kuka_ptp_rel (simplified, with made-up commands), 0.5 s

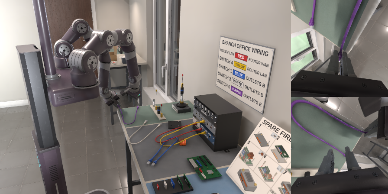R joints -27 61 20 85 -88 -17 98, 436 75 94, 8 37 -92, -35 88 33, 32. L joints -11 44 83 64 32 -49 65, 389 216 35, 57 29 -77, -82 20 -54, 12. Torso joints 914. Base. Camera -237 -1248 735, 47 80 -38, 86 -51 -2

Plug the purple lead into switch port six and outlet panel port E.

R: PTP_REL {A1 -3.58, A2 9.20, A3 -13.89, A4 -2.04, A5 -24.29, A6 4.34, A7 10.75}
L: PTP_REL {A1 0.29, A2 0.17, A3 1.17, A4 -0.52, A5 -1.73, A6 -2.08, A7 1.62}
L: GRIP(0.0)
